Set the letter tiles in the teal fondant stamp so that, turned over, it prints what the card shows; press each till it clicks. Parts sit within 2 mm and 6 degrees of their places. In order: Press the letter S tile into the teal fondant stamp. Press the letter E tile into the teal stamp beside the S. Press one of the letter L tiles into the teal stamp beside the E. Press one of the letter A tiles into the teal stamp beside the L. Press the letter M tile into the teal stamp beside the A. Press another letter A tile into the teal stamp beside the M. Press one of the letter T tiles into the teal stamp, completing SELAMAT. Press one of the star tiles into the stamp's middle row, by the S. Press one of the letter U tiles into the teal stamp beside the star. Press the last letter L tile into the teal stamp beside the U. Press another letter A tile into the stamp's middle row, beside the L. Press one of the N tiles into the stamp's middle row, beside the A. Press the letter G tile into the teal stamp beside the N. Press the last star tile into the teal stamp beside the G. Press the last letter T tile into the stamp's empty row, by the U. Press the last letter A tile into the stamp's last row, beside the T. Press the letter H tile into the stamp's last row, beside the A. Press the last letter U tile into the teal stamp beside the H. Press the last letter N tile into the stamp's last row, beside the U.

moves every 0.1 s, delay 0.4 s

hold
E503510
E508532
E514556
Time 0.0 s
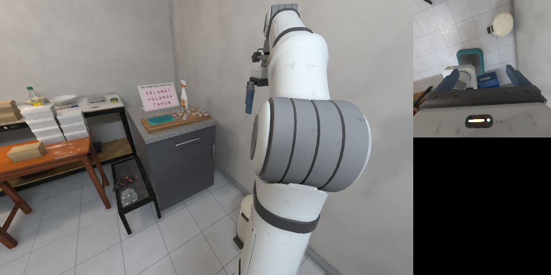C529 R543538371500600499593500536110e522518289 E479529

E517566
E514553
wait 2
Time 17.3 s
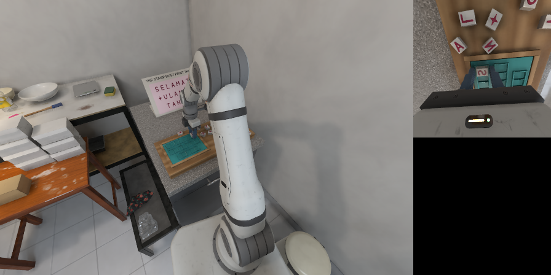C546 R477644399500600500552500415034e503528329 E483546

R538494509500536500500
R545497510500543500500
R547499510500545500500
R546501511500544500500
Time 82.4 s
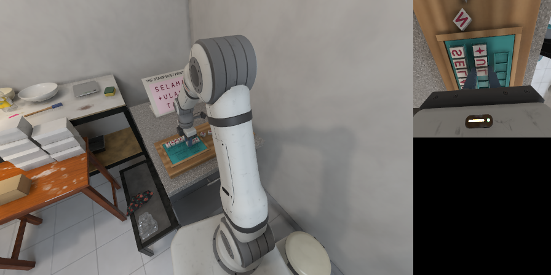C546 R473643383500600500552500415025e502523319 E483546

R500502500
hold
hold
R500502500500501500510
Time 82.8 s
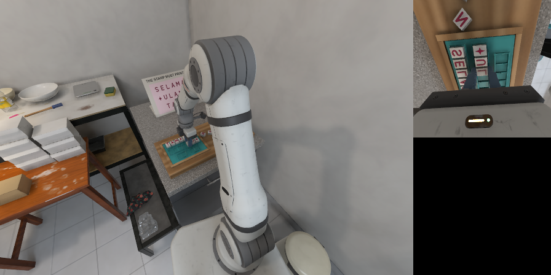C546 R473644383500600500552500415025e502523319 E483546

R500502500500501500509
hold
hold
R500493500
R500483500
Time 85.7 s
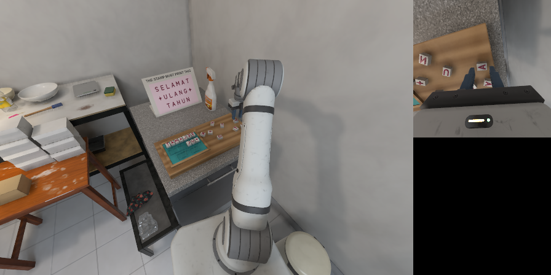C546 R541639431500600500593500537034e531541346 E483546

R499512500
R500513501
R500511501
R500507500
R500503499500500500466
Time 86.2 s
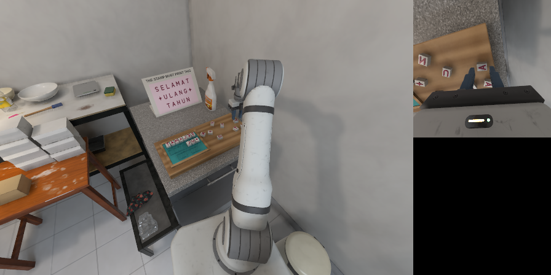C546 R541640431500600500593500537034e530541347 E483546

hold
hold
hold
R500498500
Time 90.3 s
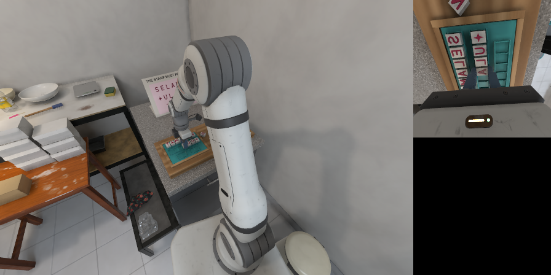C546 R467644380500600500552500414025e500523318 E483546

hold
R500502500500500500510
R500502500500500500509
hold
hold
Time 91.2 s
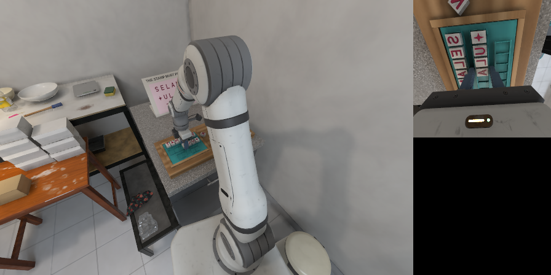C546 R468644380500600500552499414035e500523318 E483546

R522489520500483500500
R532494531500474500500
R538498536500469500500
R539501536500468499500
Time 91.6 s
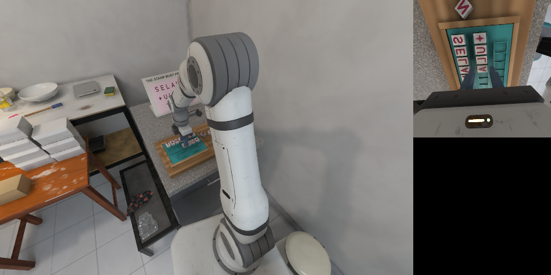C546 R469637381500600500555500416034e502521315 E483546

R533504530500473499500
R522507520500482500500
R512508511501490500500
R505508505
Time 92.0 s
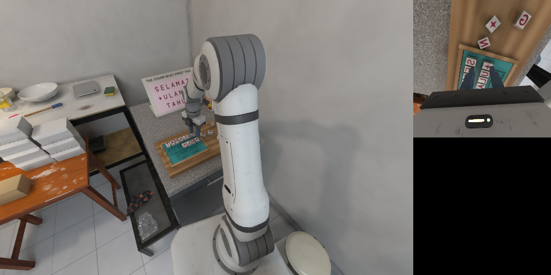C546 R483635394500600499582500443034e506523320 E483546

R501505501500499499500
hold
hold
R500500499
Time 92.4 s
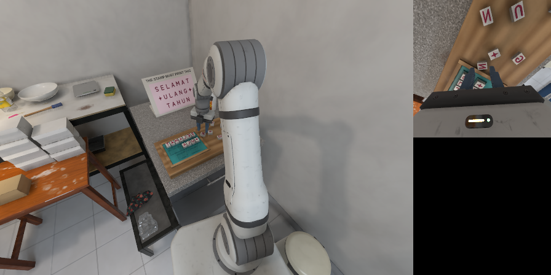C546 R491638402500600500594500465034e509526326 E483546

hold
R500503500
R500508500
R500512500
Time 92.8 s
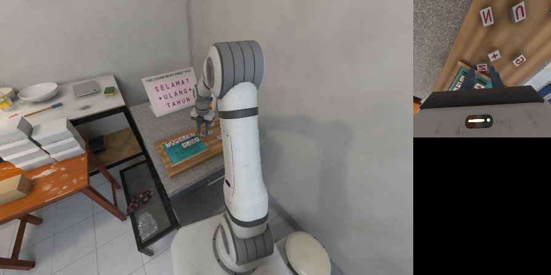C546 R491639402501600499594499465034e509526328 E483546

R500512500
R500509499
R500505500
R500502500500500500466
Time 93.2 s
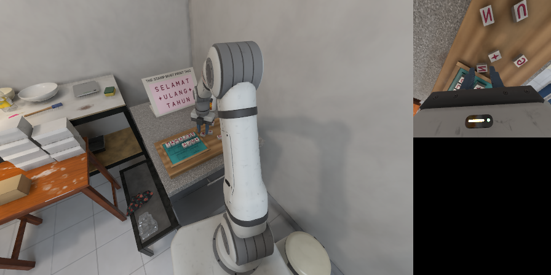C546 R491642402501600499594499465034e509527328 E483546

R500500500
hold
hold
hold
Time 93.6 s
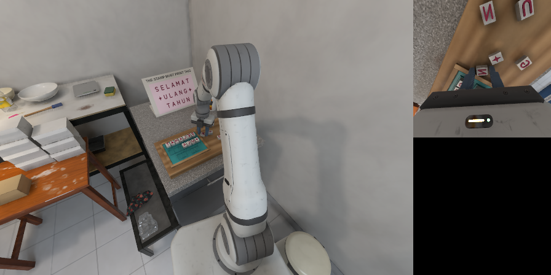C546 R491645402501600499594499465034e509528330 E483546

hold
R500494500
R500484500
R497477496500502500500
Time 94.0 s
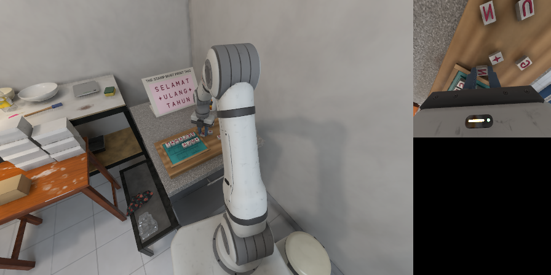C546 R491645402500600499594499465025e509528330 E483546

R491475491500506500500
R481480483500512500500
R471489475500519500500
R465496470500523500500
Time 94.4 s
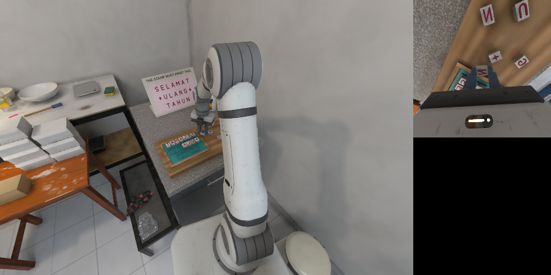C546 R491641402501600499594499465025e509527329 E483546

R464499468500524501500
R465501469500524501500
R466502470500523501500
R472505475499519500500
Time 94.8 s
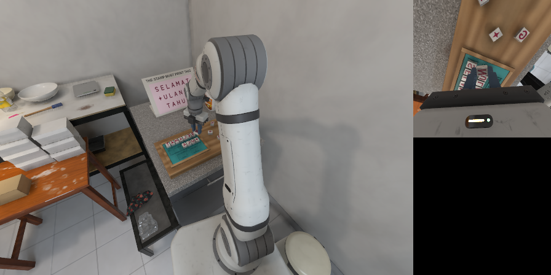C546 R481634393501600500584499445025e507523321 E483546

R481508483499513500500
R490509491500508501500
R496508497
R499505499
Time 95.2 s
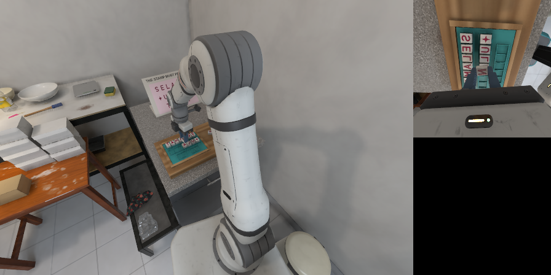C546 R467634380501600500560500420025e503521314 E483546

hold
hold
hold
R500505500
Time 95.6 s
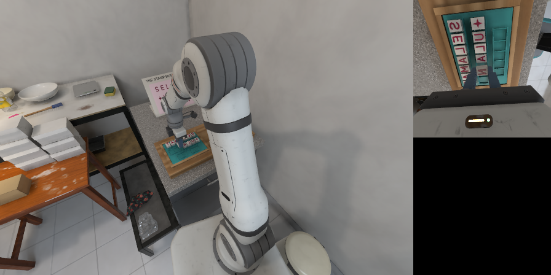C546 R462638377500600500552500414025e500521313 E483546

R500510500
R500511500
R500509500
R500511500
R500513500
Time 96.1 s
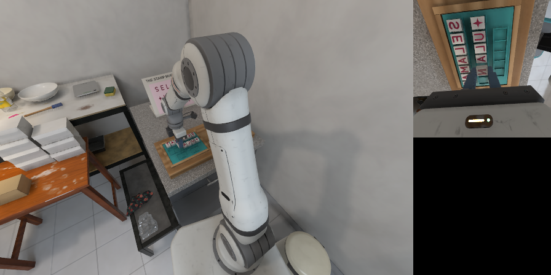C546 R462639377500600500552500415025e500521314 E483546

R500512500
R500511500
R500507500
R500503500
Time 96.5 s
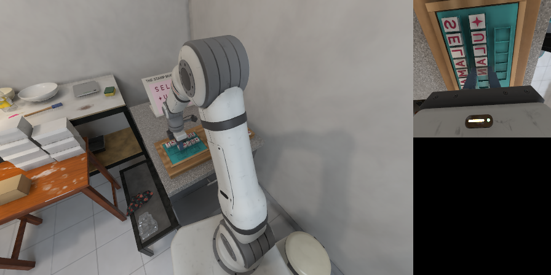C546 R462643377500600500552500415025e498523316 E483546

R500502500
hold
hold
R500502500500500500510
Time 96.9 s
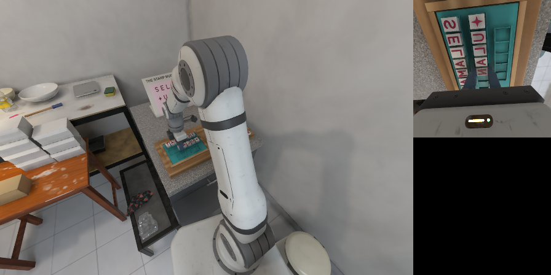C546 R462643377500600500552500415025e498523316 E483546

R500502500500500500509
hold
hold
R500493500
R500483500
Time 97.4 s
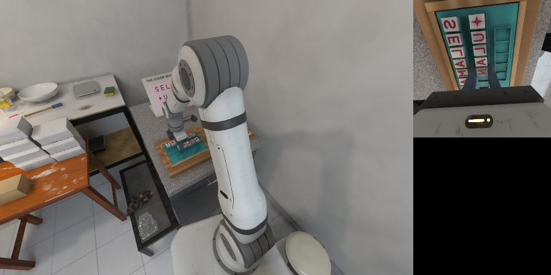C546 R462643377500600500552500415025e498523316 E483546

R505480501500504500500
R512484504500511500500
R522490508500522500500
R533493513500533500500
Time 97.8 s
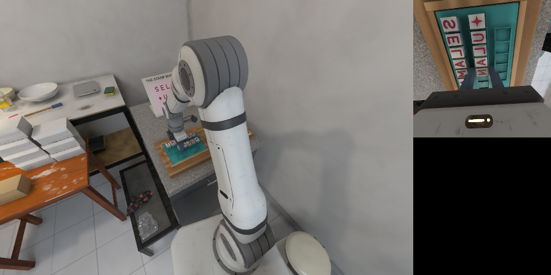C546 R462643377500600499552500415034e498522316 E483546

R540495515500539500500
R542496516500541499500
R542498516500542499500
R542499516500542500500
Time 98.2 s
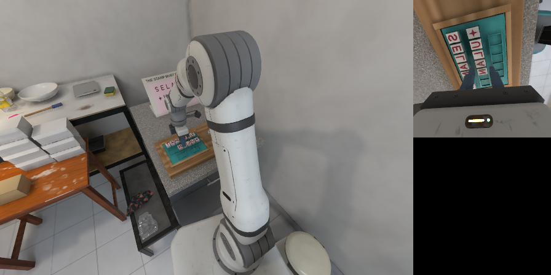C546 R467636379500600500536500407034e503520313 E483546

R542500516500542500500
R542502516500542499500
R541504515500541499500
R540504515500539499500
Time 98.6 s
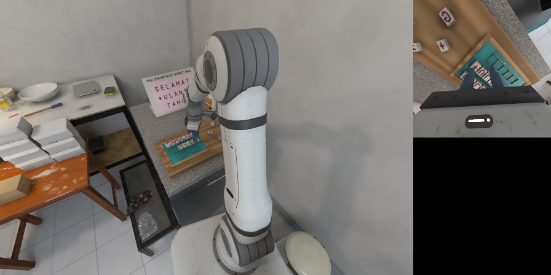C546 R485634385500600499477499403034e509520314 E483546

R533505513500532499500
R522507509500522500500
R512508505501513500500
R505507502
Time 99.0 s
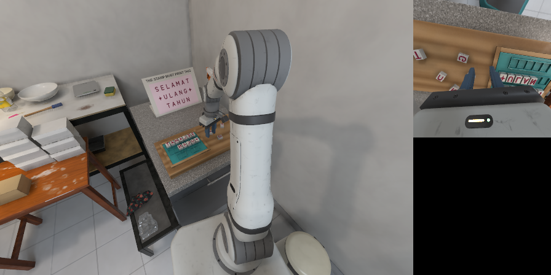C546 R503635392500600499424499435034e515521318 E483546

R501505500
hold
hold
hold
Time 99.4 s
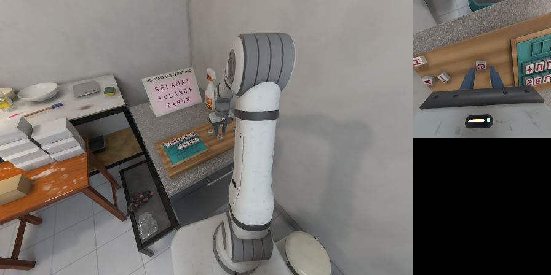C546 R514638396500600499406499467034e519522322 E483546

R500506499
R500512499
R500513500
R500511500
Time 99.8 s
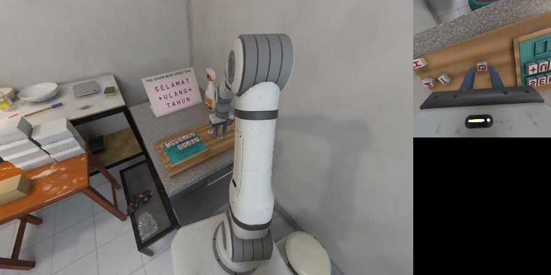C546 R514639396500600500406500467034e519523322 E483546

R500507500
R500503500500500500466
hold
hold
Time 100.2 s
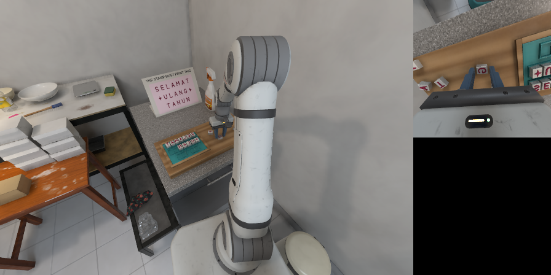C546 R514644396500600500406500467034e519524324 E483546

hold
R500500500
hold
R500498500
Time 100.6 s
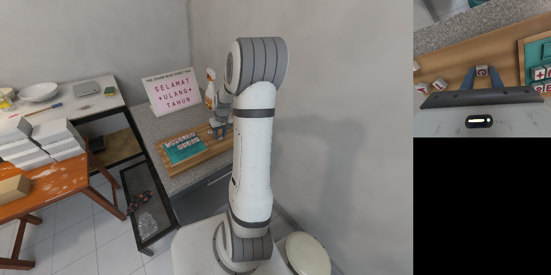C546 R514645396500600500406500467029e519525326 E483546

R500489500
R498480499500499500500
R492476496500492500500
R482477492500484500500
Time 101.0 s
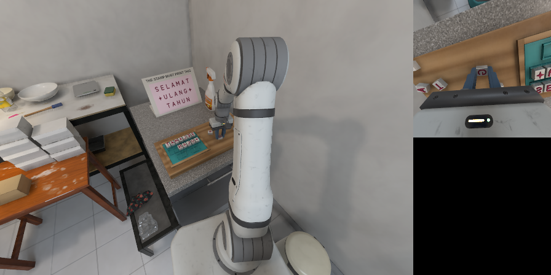C546 R514645396500600500406500467025e519525326 E483546

R469484488500473500500
R459491483499463500500
R455496481499459500500
R454497482500458500500
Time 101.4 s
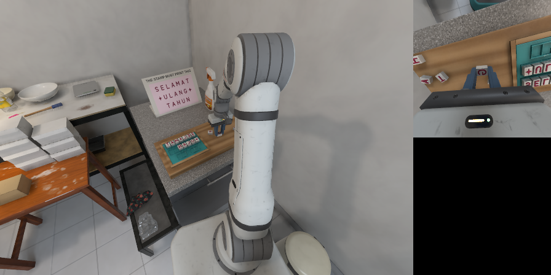C546 R512637395500600500409500459025e518522321 E483546

R454498482500458501500
R454500481499459501500
R454502481499459501500
R454503482500459500500
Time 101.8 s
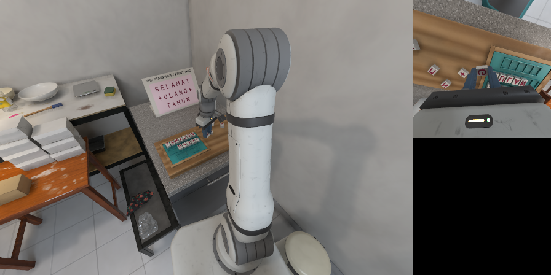C546 R494633388501600499443500418025e513520315 E483546

R456504482500460500500
R459505484500463501500
R469507488499472501500
R481509492499482501500
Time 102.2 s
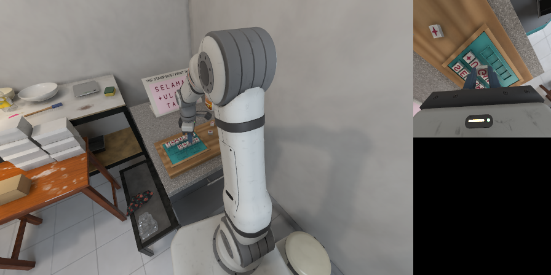C546 R474633380501600499502499400025e506519312 E483546

R491509496500492501500
R497507499
R500504500500500500500
hold
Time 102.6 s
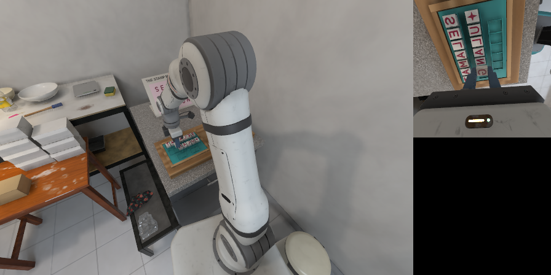C546 R459636374501600499548499412025e500520311 E483546

hold
hold
R501505500
R501510500
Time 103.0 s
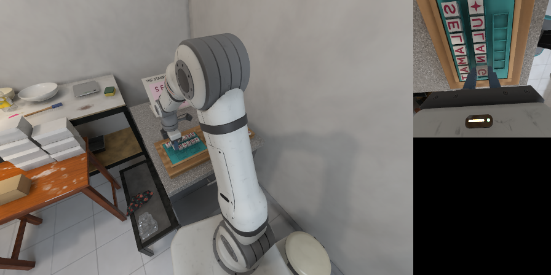C546 R457639373500600499552499415025e498521312 E483546

R500510500
R500508500
R500510500
R500513500
R500512500
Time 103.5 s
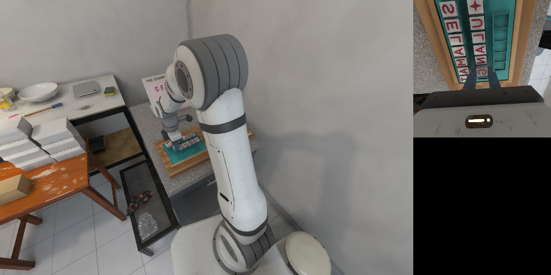C546 R458641373500600499552499415025e497522314 E483546

R500511500
R500507500
R500503500
R500502500
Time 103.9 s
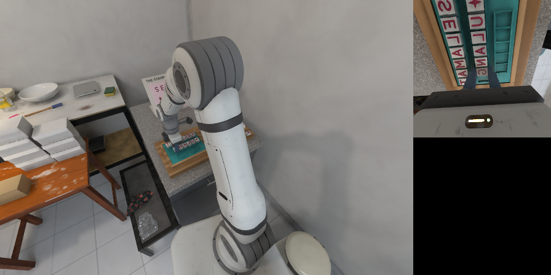C546 R457644374500600500552500415025e496523316 E483546

hold
hold
R500502500500500500510
R500502500500500500509
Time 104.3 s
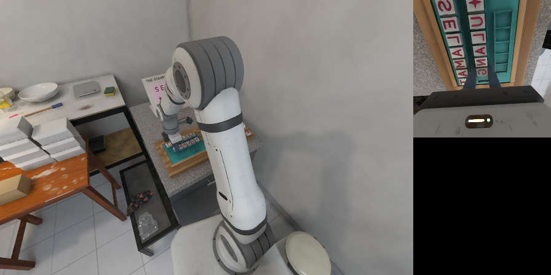C546 R457643374500600500552500415025e496523315 E483546

hold
hold
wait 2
R500494500
R500484500
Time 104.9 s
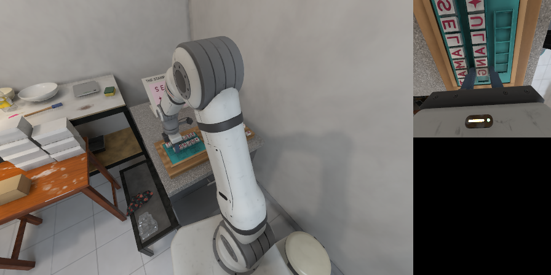C546 R457644374500600500552500415034e496523315 E483546

R505479503500497500500
R512482508500492500500
R523488517500485500500
R534492525500477499500
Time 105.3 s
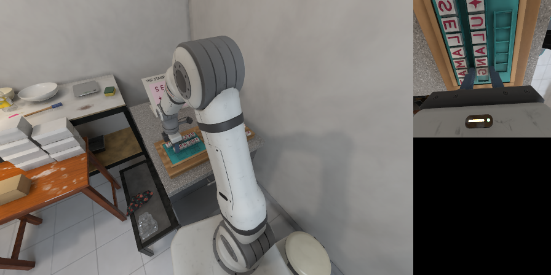C546 R457642373500600499552499415034e496523314 E483546

R541495530500472499500
R543497532500470500500
R544499532500470500500
R544501532500470500500
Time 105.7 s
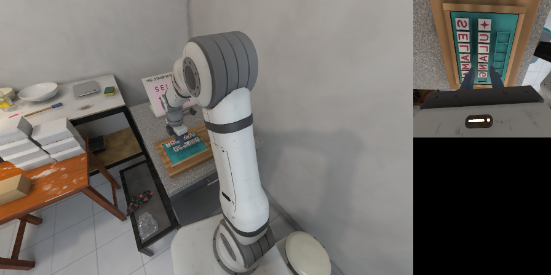C546 R465635379500600500565500424034e501521313 E483546

R542503531500471499500
R541504530501472499500
R534506525501477499500
R523508517500484500500
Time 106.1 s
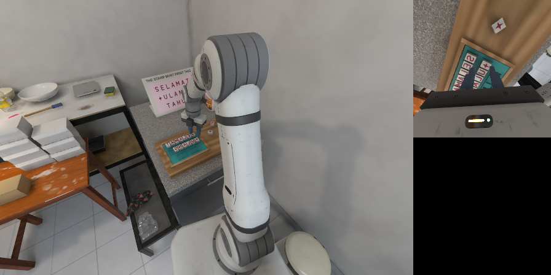C546 R483634392500600499592500460034e507522318 E483546

R512508509500491500500
R505508503
R501505500501499499500
hold
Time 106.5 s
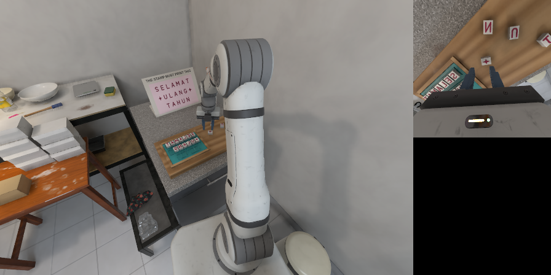C546 R499637404500600499600500496034e512525326 E483546

hold
R500500500
hold
R500503500
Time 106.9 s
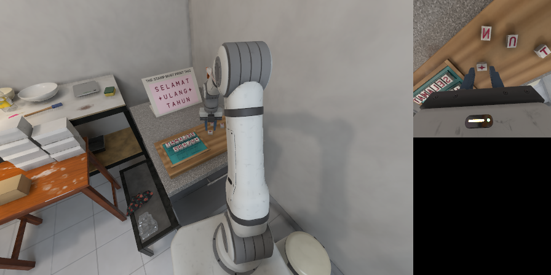C546 R501639405500600500600500502034e513527329 E483546

R500509500
R500513500
R500512500
R500509500
hold
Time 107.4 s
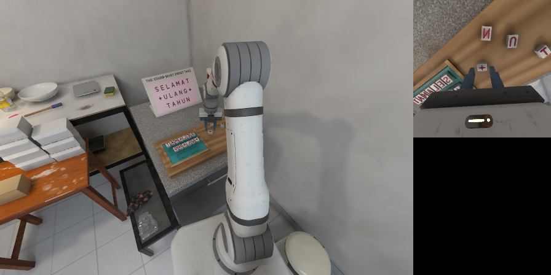C546 R501640406501600500600499502034e513527330 E483546

R500502500500500500466
hold
hold
hold
